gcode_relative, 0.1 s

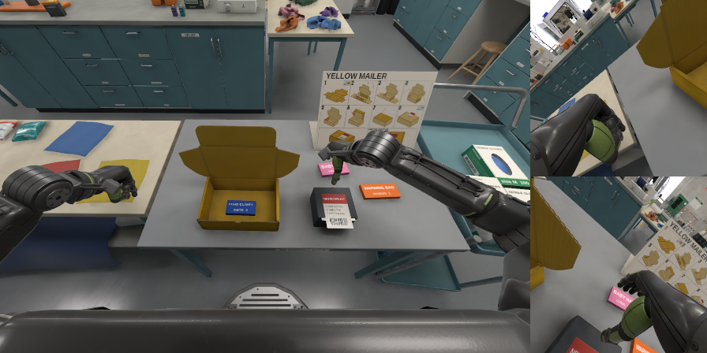R 492 -208 925, 0 2 -100, 100 9 0, 85, tips 15 -3 124, 21 97 125, 4 97 125, -13 97 122, -27 94 107. L 388 378 939, 0 -1 -100, -100 0 0, 0, tips 21 -44 80, 17 -48 124, 6 -43 74, -10 -40 66, -22 -38 60. Base. Head 0 54. Camera 95 1 1430, 59 0 -81, 0 -100 0

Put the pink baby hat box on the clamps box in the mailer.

T1 G91 G1 X17.3 Y-10.6 Z-3.8 A0.0 B0.0 C0.2 S84.7
